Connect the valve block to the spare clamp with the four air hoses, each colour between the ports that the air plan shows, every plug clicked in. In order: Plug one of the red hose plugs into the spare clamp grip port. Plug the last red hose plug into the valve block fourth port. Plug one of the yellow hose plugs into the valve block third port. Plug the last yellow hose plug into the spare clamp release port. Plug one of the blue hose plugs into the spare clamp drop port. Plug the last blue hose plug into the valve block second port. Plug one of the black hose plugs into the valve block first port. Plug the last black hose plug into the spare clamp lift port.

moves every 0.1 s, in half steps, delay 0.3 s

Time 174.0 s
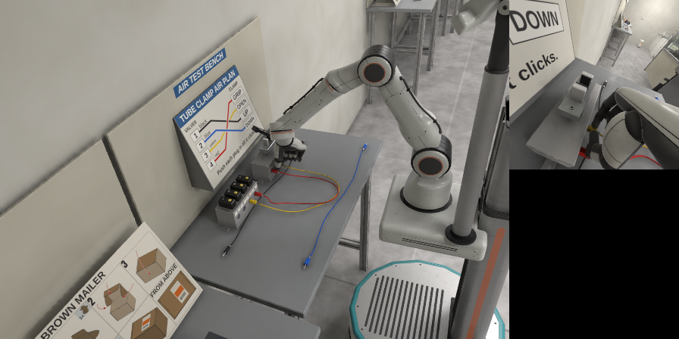C537 R487767607472596502549512586000t523553655i527579658m509564589r485561579l468559572e568639546

Rt500497500i500502500
Rt500494500i499507499m500499503r500499502l500499502
R500498500t501490500i498512498m500499508l502496504
Rt501493500i498509499m500497510r500497509l501499506
Ri499504500m500498510r500498505l502497506
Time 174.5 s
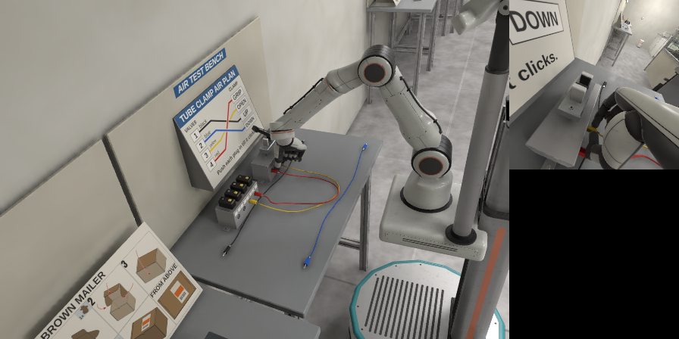C537 R487767607472596502549512586001t523551655i526581658m509564589r485561579l468559572e568639546

Rm500500508r500498509l501499508
R504496499m500501506r500499507
R506486499
R512476498500502500500l501500502
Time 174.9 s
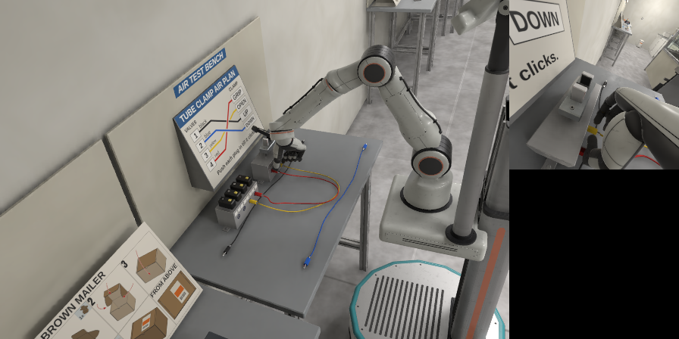C537 R487767607472596502549512586013t524542655i524592657m509561598r486558585l469557577e568639546

R529466501500506500500r500500501l501500501
R546464507500512500500
R561472513502520498500
R570484517501524496500
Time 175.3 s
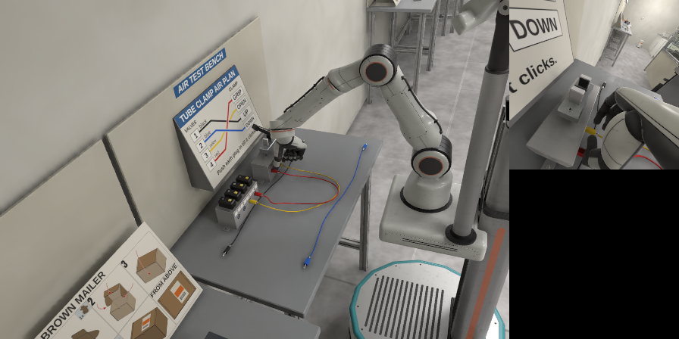C537 R488765607472596502549512586013t524542655i525592657m509561605r486557593l470555584e570638546

R576490522501526496500
R583492523501528496500
R585494525501530496500
R589498526501532494500
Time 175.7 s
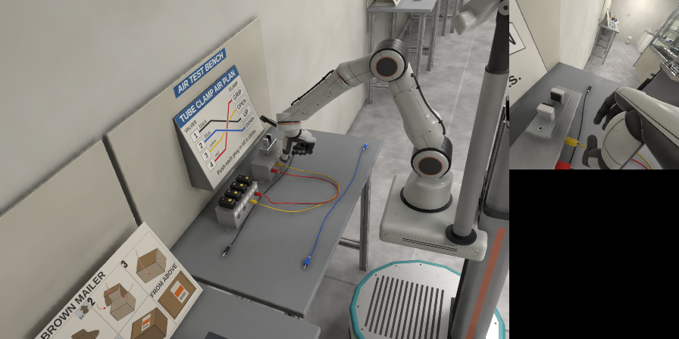C537 R498759609473596506558511580013t524542655i525592657m509562605r486557593l470555584e577634544

R592500528501532494500
R594500529501532494500
R598502529501534494500
R598506529501536494500
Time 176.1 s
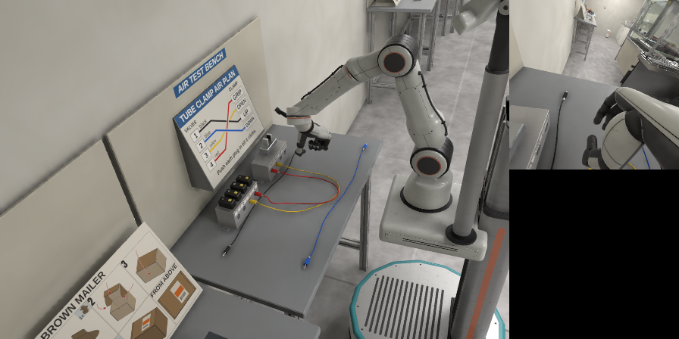C537 R518758615478597512576509564013t524542655i525592657m509562605r486557593l470555584e583632545

R598510531501536494500
R600512532503538491500
R602514532503538491500
R600516530501538494500
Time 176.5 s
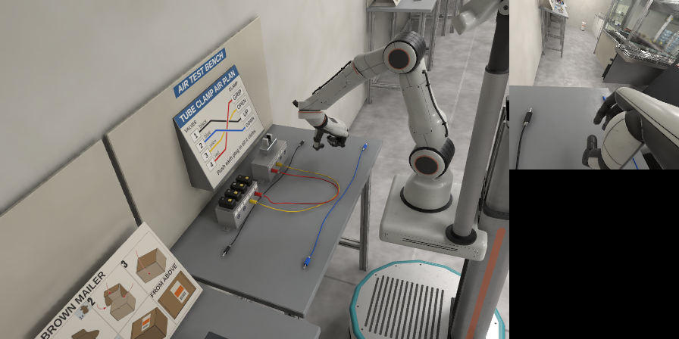C537 R539759622484597517590507543013t524542655i525592657m509562605r486557593l470555584e588631546

R598520529501538494500
R590526528503538491500
R571534523503538491500
R549542516503536491500
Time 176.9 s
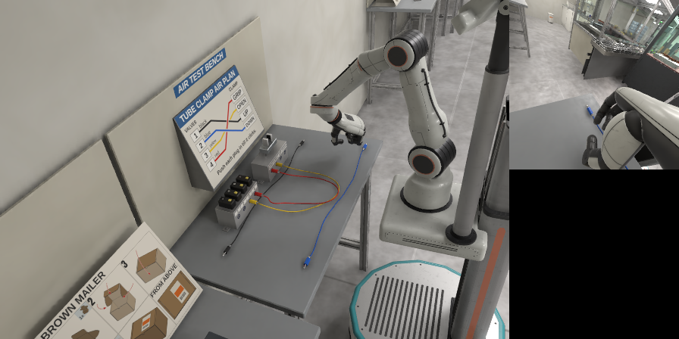C537 R561762629493598520599504517013t524542655i525592657m509562605r486557593l470555584e590632551

R526540508501528494500
R508530501501518496500
R502516498
R500504498500502500500
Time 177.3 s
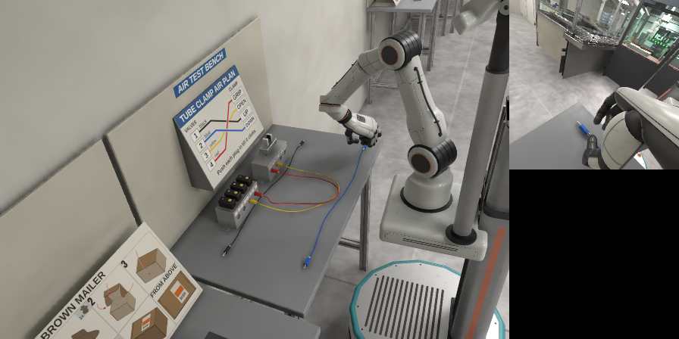C537 R577769634503598522599499489013t524542655i525592657m509562605r486557593l470555584e587636561

R500498500
hold
R500500500500502500500
R500500502500510500500
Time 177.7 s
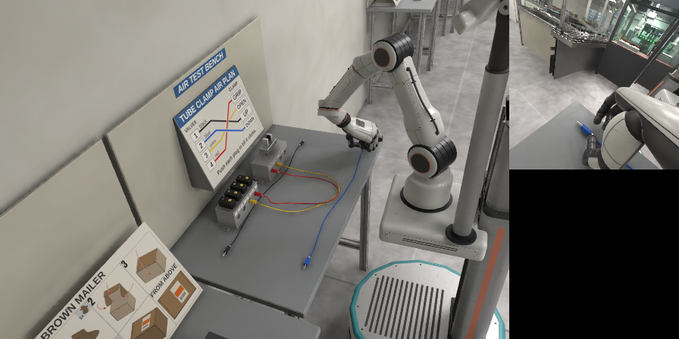C537 R579773634507597522598498481013t524542655i525592657m509562605r486557593l470555584e584638565

R499502506502520500500
R499512508500524498500
R502520510500522500500
R503522508500514500500
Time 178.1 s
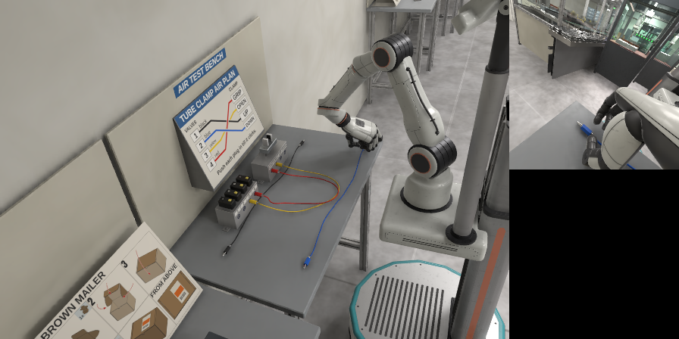C537 R578773634507597521597498477013t524542655i525592657m509562605r486557593l470555584e584639566

R502516502
R500508500
hold
hold
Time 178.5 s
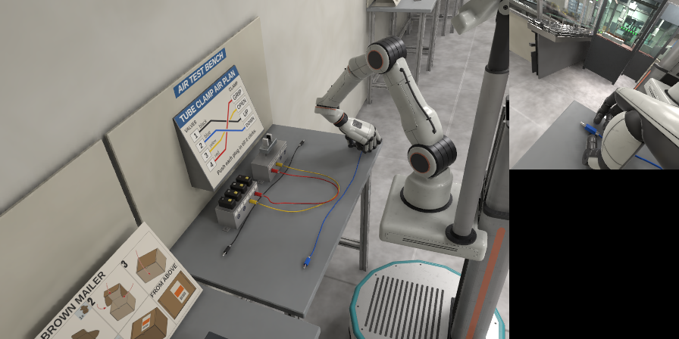C537 R579777636511597520593497462013t524542655i525592657m509562605r486557593l470555584e581643573

R502500498t500502500i500497499
Rt500504500i500494500
hold
Rt500503500i500495500
Rt500502500i501494499
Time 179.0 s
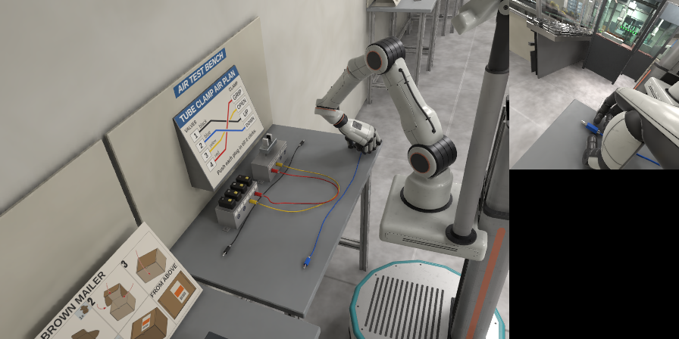C537 R579778636511597520593497462013t524542654i525592657m509562605r486557593l470555584e580644573

Rt500502500i501494500
Rt500503500i501495500
Rt500503500i500495500
Rt500504500i500495500
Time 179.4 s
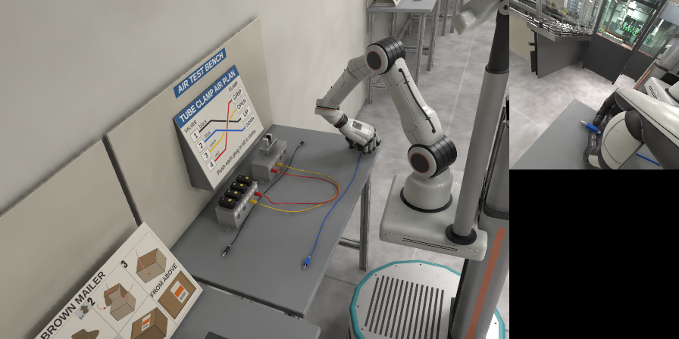C537 R579778636511597520593497462005t524547654i525584657m509562605r486557593l470555584e580644573

Rt500500499i500498499
Rt501502498i501497497m500500497r500500497l500501498
Rm500500495r500500496l501500496
Rt501505499i501496499r500500496l501501496
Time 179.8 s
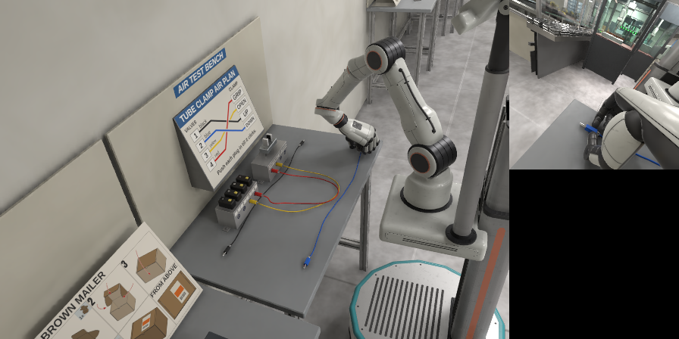C537 R579778636511597520593497462000t524549655i526579658m509561605r486557593l470555584e580644573

R500500500t500505499m500500495r500500496l501501496
Rm500500496r500501496
R502502500l500501497
Ri500496498m500501498r500501498
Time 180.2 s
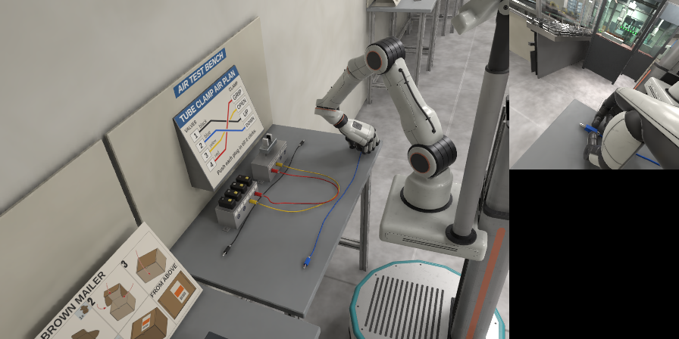C537 R579778636511597520593497462000t525549654i526578656m509562600r486557589l470556580e580644573

hold
hold
R502488500l500500501
R500476498500498500500m500500501r500500501
R493464495500494502500m500499502l501500502
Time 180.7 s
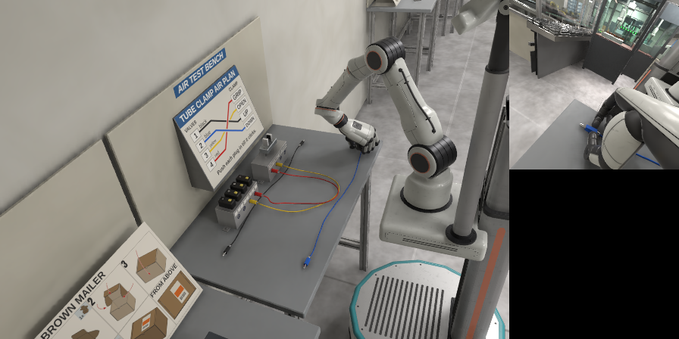C537 R579778636511597520593497462000t524549654i526578656m509563596r486558586l470557577e580644573

R483456493500488502500t501504499i501496499l501500501
R466456487500480500500t501505498i501495498m499500500r500501499l501500499
R451466484500472500500t501506498i501494498m499501498
R442474481500466500500t500507498i501493497m500501498r499501498
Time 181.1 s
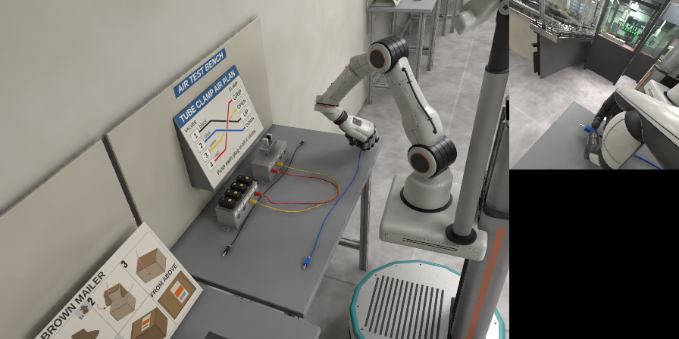C537 R577772636509597520594498466000t524550654i526578656m510562597r486558587l470557578e582642570

R442478479500464502500t500508497l500500499
R440480479500464502500i501492496m500500499r500500498
R440484481500464502500t501509496i502491495m500500499r500501498l500501499
R440486481500464502500t501510496i502490495m500500498l501501499
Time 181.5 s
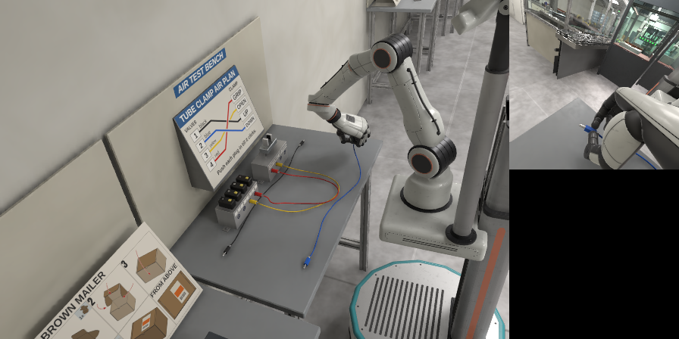C537 R566765632505597522599498487000t525550655i526577657m509563595r486559585l470557577e582638562

R442488481500464502500
R442490479500464502500t501511495i502489494m500500498r500501498l501500498
R442494481501464504500
R441494483499464504500t501512494i502488493m500501498r500501498
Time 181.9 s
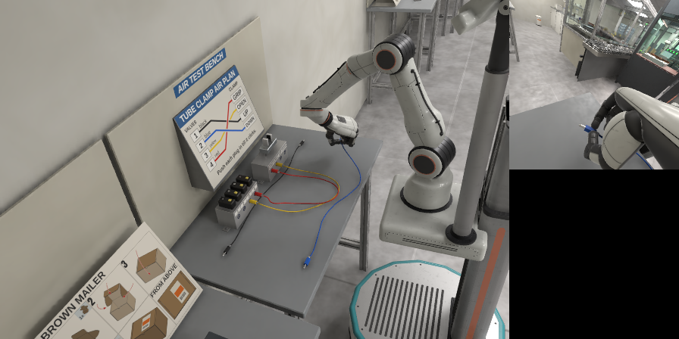C537 R552762629498597523599499515000t525551655i526577657m509563594r486560583l469558576e582635555

R440496481498464502500t501513494m500501498r499501498l500501499
R440500481500464502500
R440502481501464504500
R443504483501464504500i503487493m500500498r500500499l500500499
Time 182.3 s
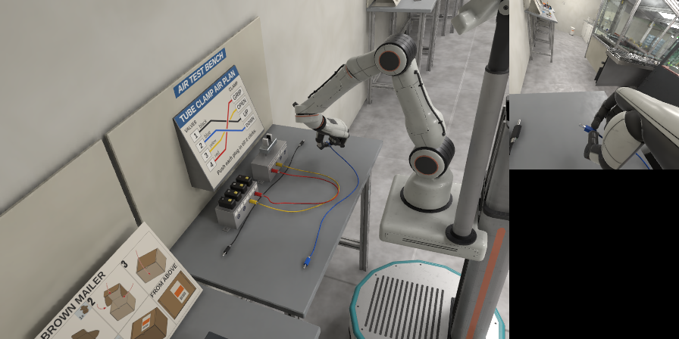C537 R539761624491597521591500541000t524551655i526577657m509563592r486560582l470558574e582634550

R443506485501464504500
R445508489498464502500
R450510494498464502500
R460516500501464504500
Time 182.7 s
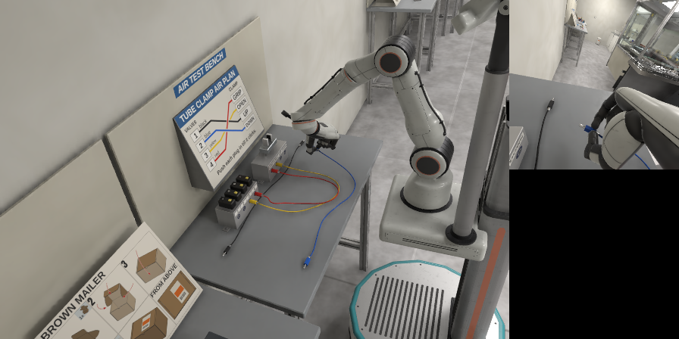C537 R525762621485597518576500565000t525551655i527577658m509564590r485561580l469559573e581633547

R471520507501466504500
R481518509499474504500
R489512506501482504500
R496504503
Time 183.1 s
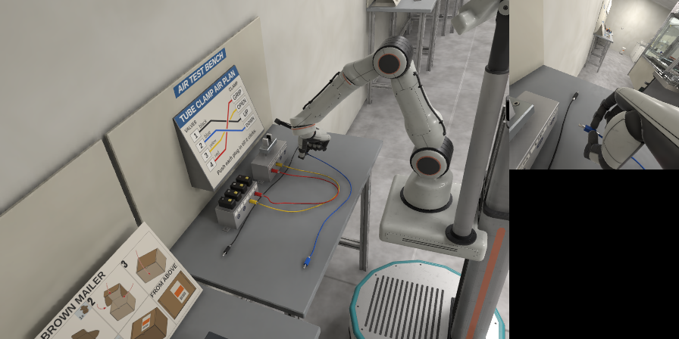C537 R514765619480597513556501583000t525551655i528577658m509564589r486561580l468559573e580634546

R502500502500498502500
Rt501511495i500489494r500501499
Rt501507497i500493496l501501499
R500498500t501506497i500494496
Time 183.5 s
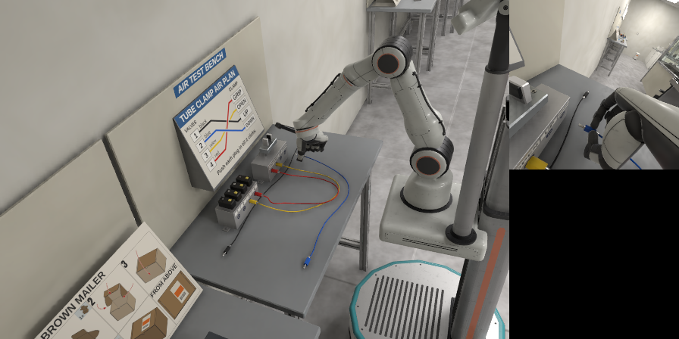C537 R511767620477597510546501589000t525551655i528577658m509564589r486561580l468559573e579634547

R493498505t501507497
R483500511
R472500517500502500500
R465498522
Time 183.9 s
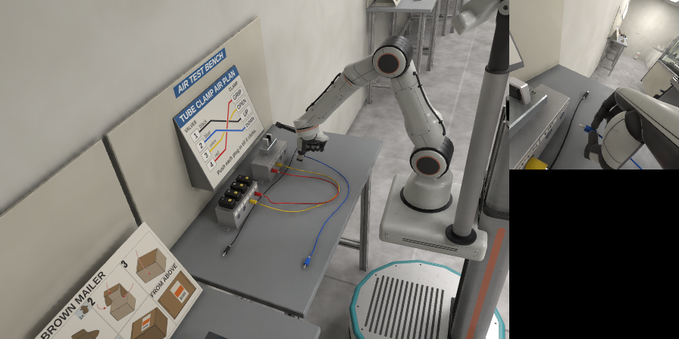C537 R511767621477597510546502589000t525551655i526577658m509564589r486561579l469560572e580634547

R465498520i501493496l500499500
R470498515500500500500t501509496i501492496
R479498509t501510495i502491495
R489498506t501511494i502489494
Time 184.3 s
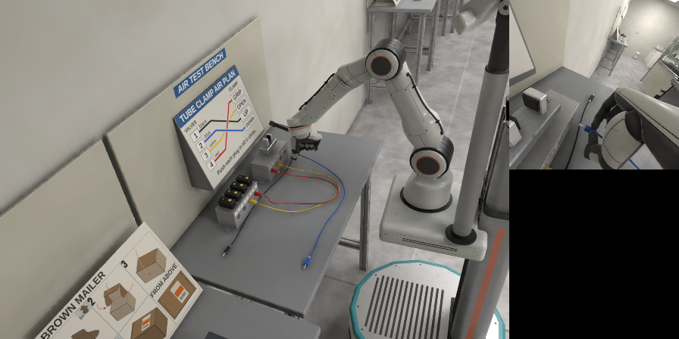C537 R505767624477597510547502588000t525551655i526577657m509564589r486561579l469560572e575636550

Rt501510495i502490495
Rt501507497i501494497
hold
hold
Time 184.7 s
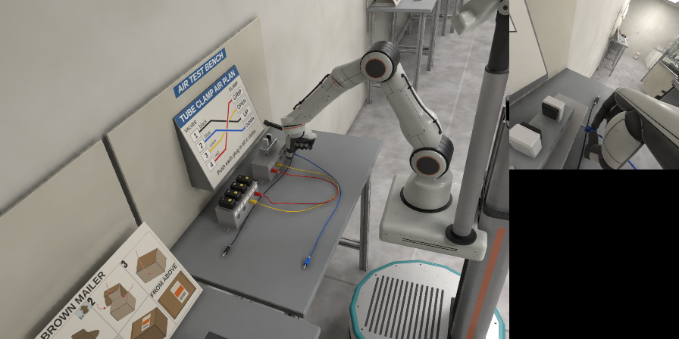C537 R500767627478597510547502588000t524551655i526577657m509564589r486561579l468559572e572639551

R494498503t502509496i502491495l501500501
R487498506500502500500t502511495i502490494
R483498507t502513494i502487493l501500500
R481498507500502500500t503515492i503485491
R483498509500504502500t504517491i504483490
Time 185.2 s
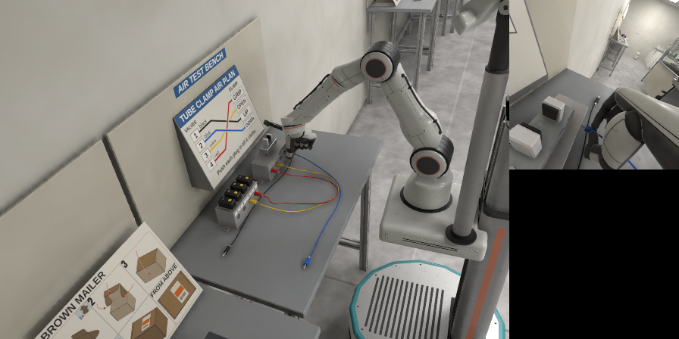C537 R500767627477597510547502588000t524551655i526577658m509564589r486561579l468559572e571639552

R481498507t505519490i504481488
R481498507t506521489i504480487
R481496507500500500500t506521489i505478486
hold
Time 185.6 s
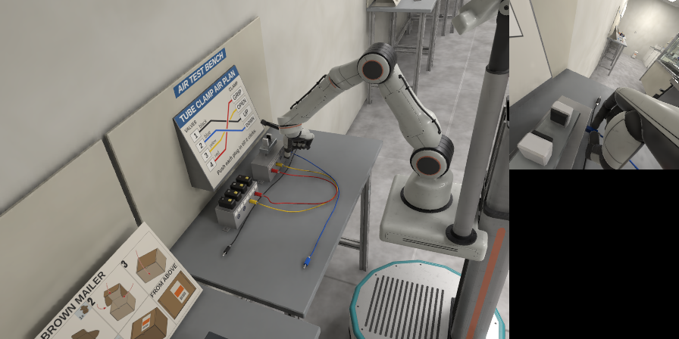C537 R498768628478597511549502587000t522551654i526577658m509564589r486561579l469559572e569640553

hold
R488498504
hold
R490498504t506519490i504480487
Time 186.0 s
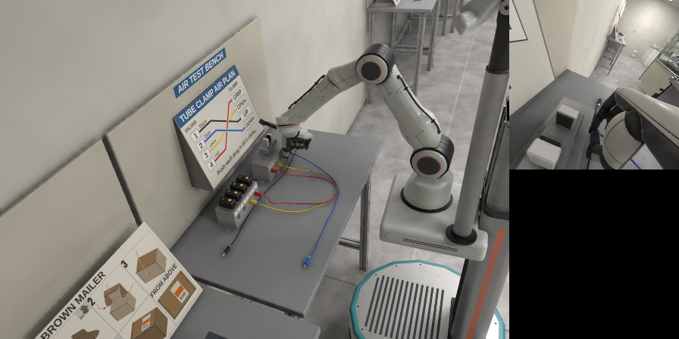C537 R496767629478597511550502587000t521552654i526577658m509564589r486561579l469559572e568641553

R494498501t506517492i504482489
R500498498t505515493i503484490
R504498497t505514494i503485491
R506498497t504513494i501486492
Rt502512494i497486491
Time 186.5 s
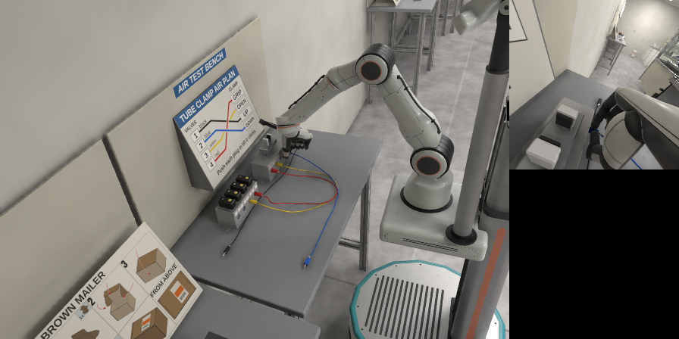C537 R496767629477597511550502587000t521552654i526577658m509564589r486561579l469559572e568641553

hold
Ri502488492
Ri502488493
Rt502509496i501491495
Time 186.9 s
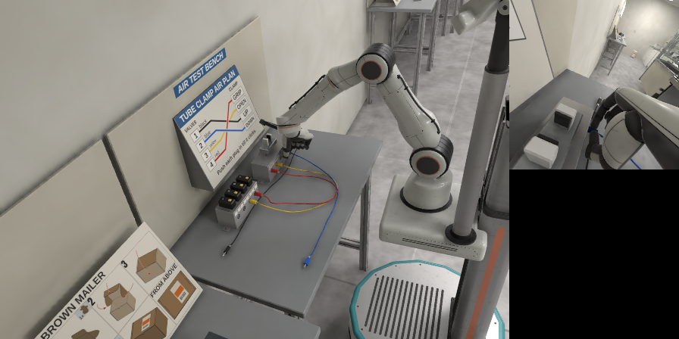C537 R497767628477597511550502587000t522551655i527577658m509564589r486561579l469559572e569640553

Rt501503499i500497499
R504500497t500499500i500501500
R502500498t500499500
Rt500498500i500502500
R502500500t500497500i500502500
Rt500494500i499507499m500499503r500499502l500499502
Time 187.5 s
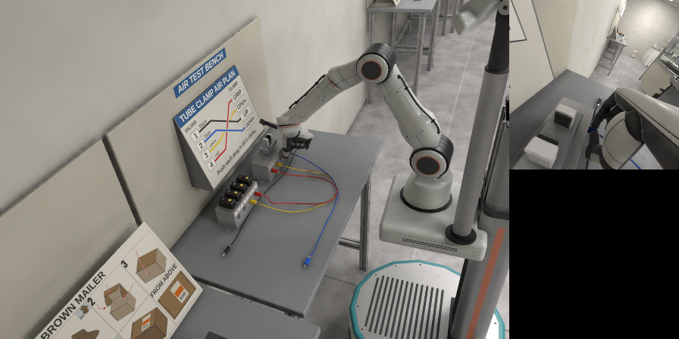C537 R497767628477597511550502587000t522551655i526578658m509564589r486561579l469559572e569640553

Rt501490500i498515498m500499508
Rt501493500i498512499m500497510r500497508l501497507
Rt502498500i499505500m500499510r500498505l501498505
R502496500m499500508r500498509l502497505
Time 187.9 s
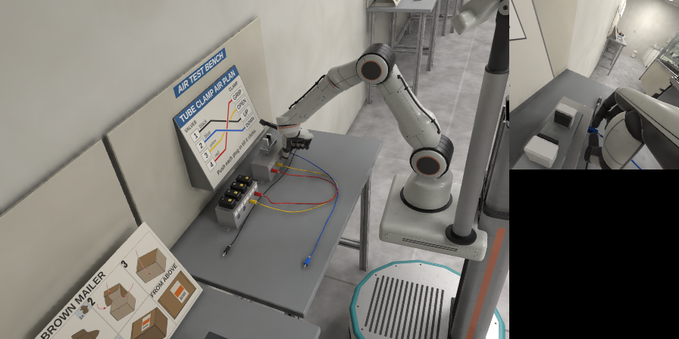C537 R497768628477597511550502587006t522546655i526583657m509563591r486561580l468559573e569640553

R504486499r500499507l501499506
R507474493m500501503r500499506
R510466476500498500500l500501504
R513466455500494500500r500500501
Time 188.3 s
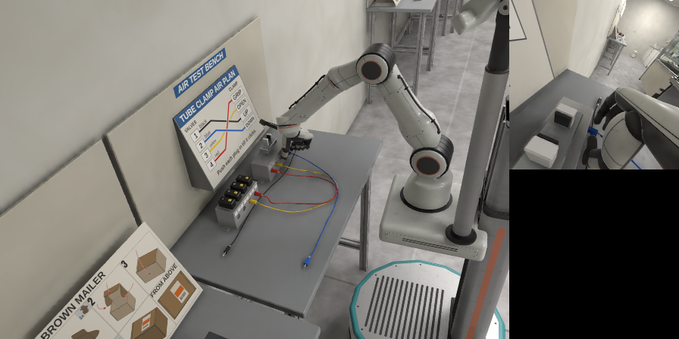C537 R497767628477597511550502587014t524542655i524592657m509561603r486558589l470555580e569640553

R512476437500490500500m500500501
R509484428500488498500
R508490424500488498500
R508492422500488500500
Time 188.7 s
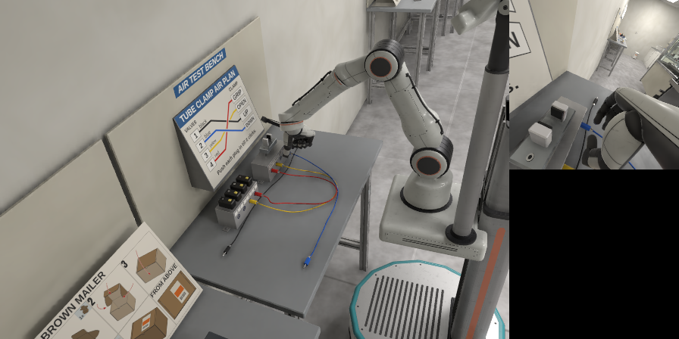C537 R498761623477597510548502588014t524542655i524592657m509562605r486557593l469555584e574637548

R507494418500486500500
R507494416500486498500
R506496414498486498500
R506496410498486498500
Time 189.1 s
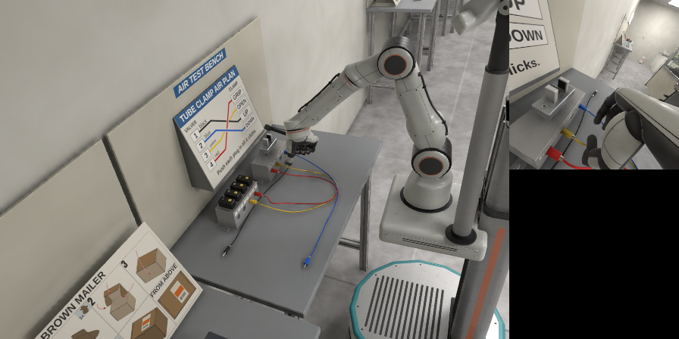C537 R500759604476597509539500592013t524542655i524592657m509562605r486557594l469556585e581632541

R507498408498484498500
R507500406498484500500
R507500404498484500500
R508500399498482498500
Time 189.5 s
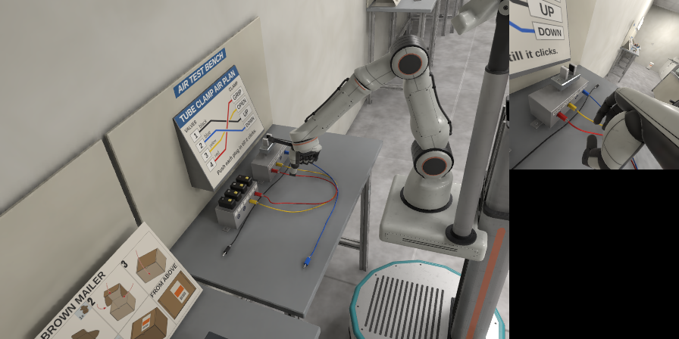C537 R501758585476597508529499596013t524542655i524592657m509562605r486557594l469556585e587630535

R506500400498482498500
R508504399498484498500
R506504398498482498500
R507506394498482498500
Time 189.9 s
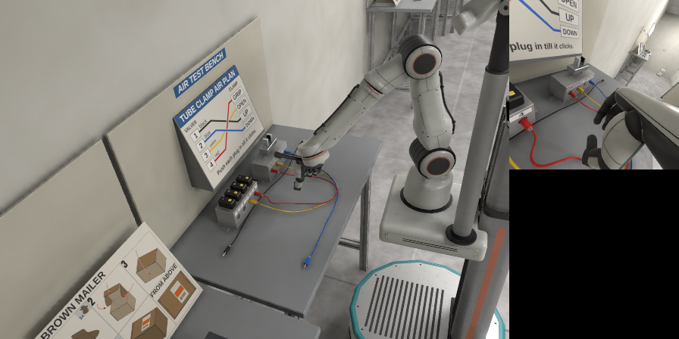C537 R502758563476597506517498599013t524542655i524592657m509562605r486557594l469556585e592628530

R507506394498482498500
R507508394496482499500
R507510394496482499500
R507512394498480498500
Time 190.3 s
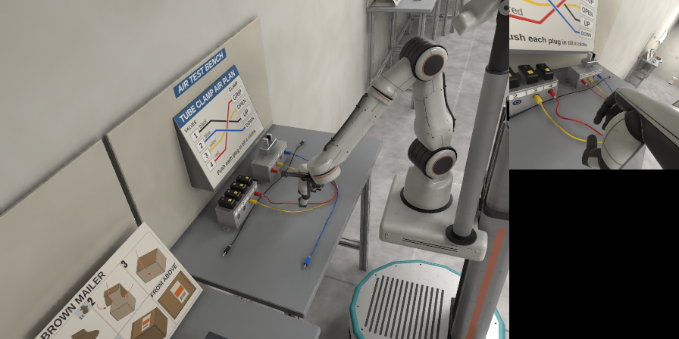C537 R503759540476597504505497600013t524542655i524592657m509562605r486557594l469556585e594628526

R505512392498480498500
R505512392498480498500
R507516394498480498500
R506520398498480498500
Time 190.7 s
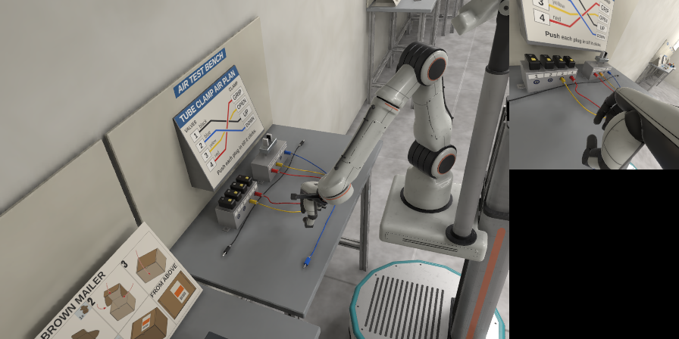C537 R504761516476597501491497600013t524542655i524592657m509562605r486557594l469556585e592629520

R506530410495480497500
R504538426495480497500
R501538457498482498500
R502532486498488500500
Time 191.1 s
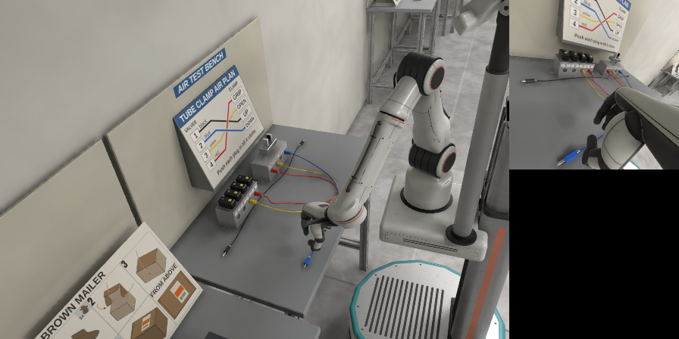C537 R505765493477597499477496597013t524542655i524592657m509562605r486557594l469556585e588632511

R502518502
R501504504
hold
hold
